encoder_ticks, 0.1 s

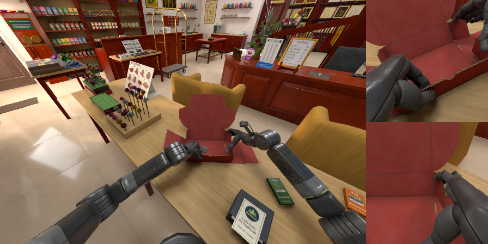R joints 32 42 -28 97 50 -59 58, 554 -223 876, 9 61 -79, 95 -30 -12, 96, tips 15 -36 106, 23 130 107, 4 132 107, -13 131 104, -31 125 83. L joints 39 14 -55 103 19 -67 64, 470 -77 857, 0 -45 -89, -99 13 -6, 0, tips 16 -41 124, 17 -53 125, 4 -52 125, -13 -50 121, -28 -50 109. Torso joints 298. Base. Head 2 38. Camera 95 1 1400, 77 2 -64, 3 -100 0
2413,2527,1733,3151,2619,1374,2710,96,15,-36,106,23,130,107,4,132,107,-13,131,104,-31,125,83,2493,2210,1418,3217,2269,1281,2774,0,16,-41,124,17,-53,125,4,-52,125,-13,-50,121,-28,-50,109,298,0,0,2048,2067,2477

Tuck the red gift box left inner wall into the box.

2395,2546,1742,3169,2654,1367,2703,96,15,-36,106,20,129,107,4,131,108,-13,131,104,-31,125,84,2491,2209,1417,3212,2268,1279,2776,0,16,-71,108,20,-35,117,4,-46,122,-11,-43,119,-27,-51,109,298,0,0,2048,2068,2477
